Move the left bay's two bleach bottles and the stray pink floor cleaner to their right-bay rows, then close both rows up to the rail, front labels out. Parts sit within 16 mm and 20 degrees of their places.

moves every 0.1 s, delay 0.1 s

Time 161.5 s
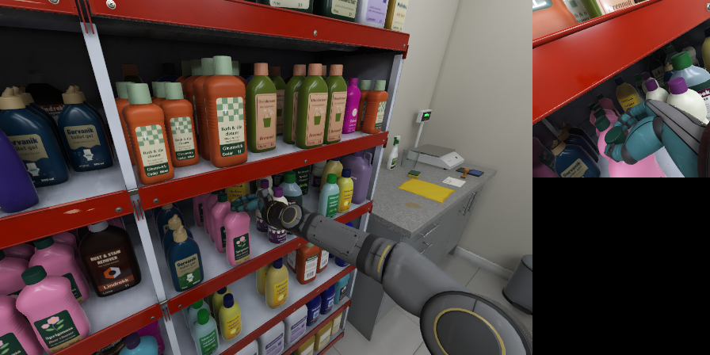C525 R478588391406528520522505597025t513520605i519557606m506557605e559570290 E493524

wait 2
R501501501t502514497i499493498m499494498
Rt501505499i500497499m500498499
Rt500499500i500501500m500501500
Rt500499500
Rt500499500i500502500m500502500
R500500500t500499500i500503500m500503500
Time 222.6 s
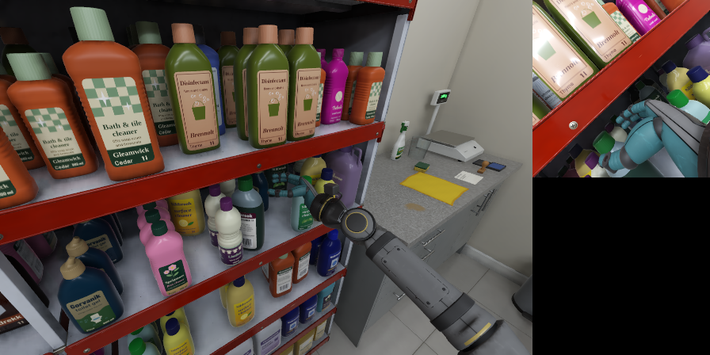C530 R504576372402500518518500598049t513507605i520569606m505570605e578597269 E469529

R490512543500498501500t500508499i499497499m500496499
R487515548501497501500t500501500i499500500m500499500
R484516547t500505500i500497500m500497500
R481515544500498500500t500498500i500501500m500501500
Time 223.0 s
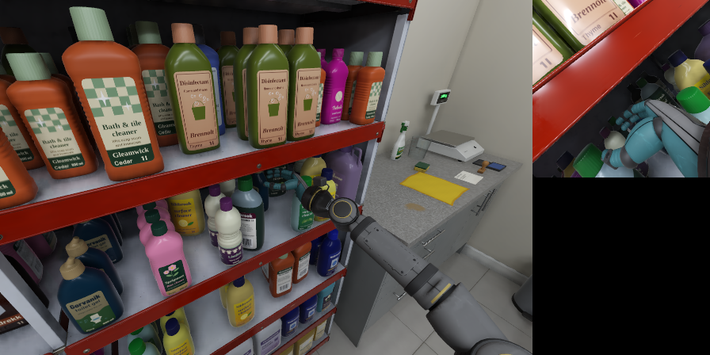C530 R500581388401498514514499599043t513512604i519567605m505567605e578600287 E469529

R476514540500498499500
R471514538500498499500
R467512535500498498500
R466509531499497497500
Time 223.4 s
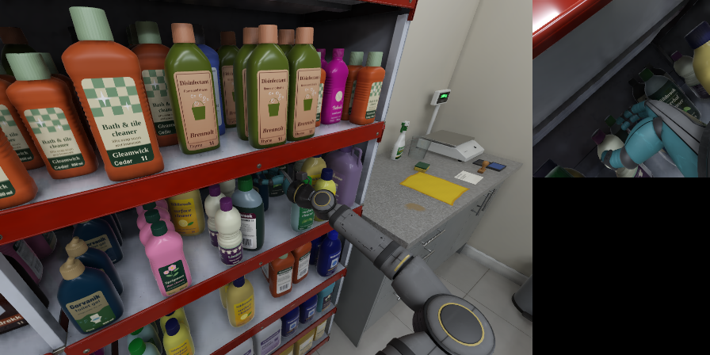C530 R490586402401500511511499599045t513510604i520568605m505568605e572602303 E469529

R466504526498497496500
R469500522497496495500
R476498516498497495500
R484497510499498497500
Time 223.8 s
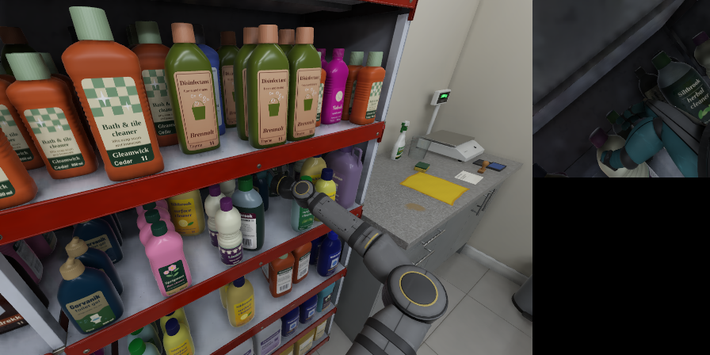C530 R479587410400506506506501600045t513510604i520568605m505568605e563598314 E469529

R492499504499499498500
hold
R499499500
hold
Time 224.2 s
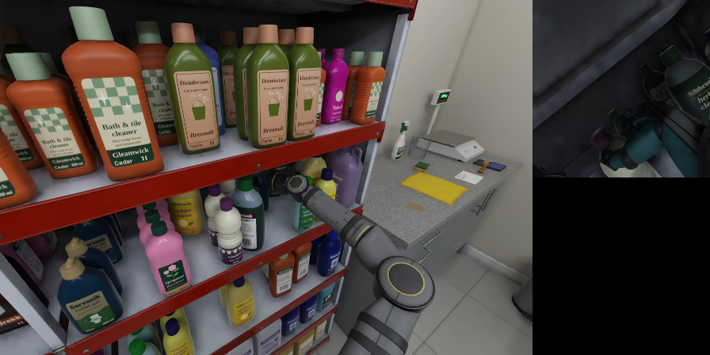C530 R477587411400507505505502600045t513510604i520568605m505568605e561597315 E469529

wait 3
R500500500
hold
hold
R498500501
R494500503499499499500
R487499506498496498500
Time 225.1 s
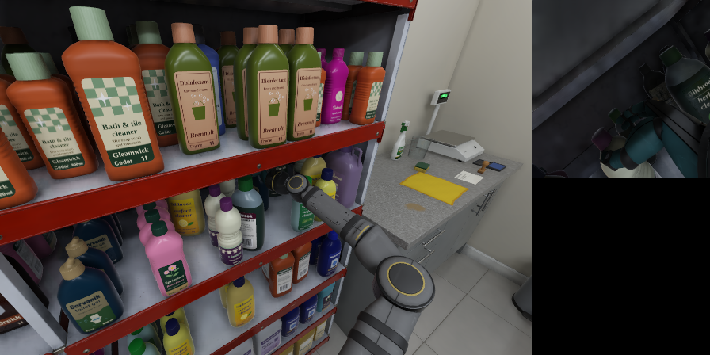C530 R476587411400508504505502600045t513510604i520568605m505568605e561597316 E469529

R481498508498494496500
R478498509498493496500
R478499507498493496500
R483500504498495497500
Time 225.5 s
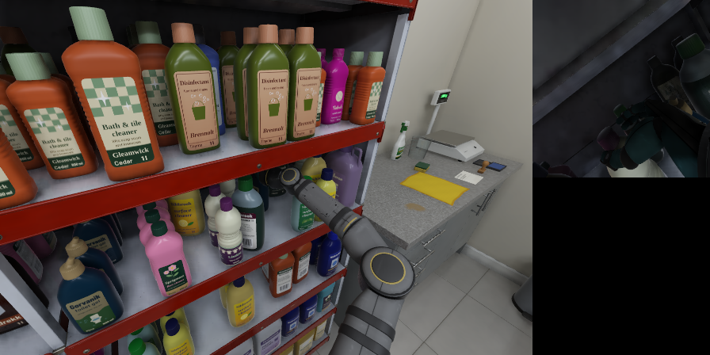C530 R469587414401512495496505600045t513510604i520568605m505568605e554596322 E469529

R488500502499497498500
hold
R497500500
hold
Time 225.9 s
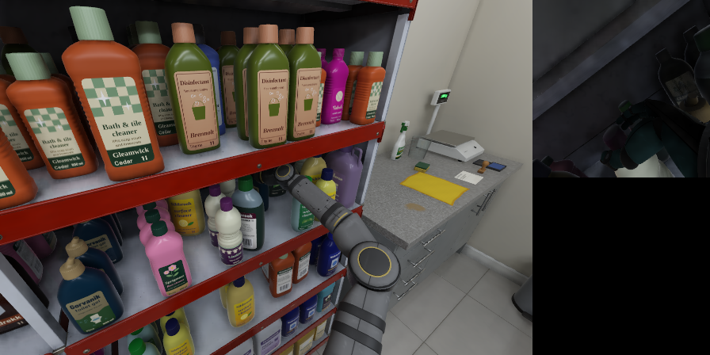C530 R466587414401514493493506600045t513510604i520568605m505568605e551595323 E469529

hold
hold
Rt500506500i500495500m500495500
hold
hold
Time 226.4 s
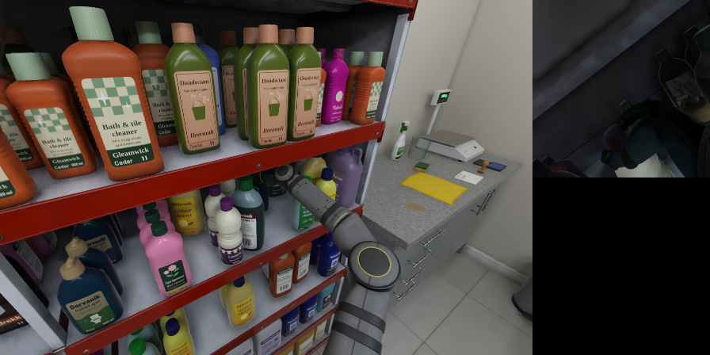C530 R466587414401514493494506600038t513514604i520565605m505565605e551595323 E469529

Rt500504500i500496500m500495500
Rt500504500i500496500m500495500
Ri500496500
Rt500504500i500496500m500495500
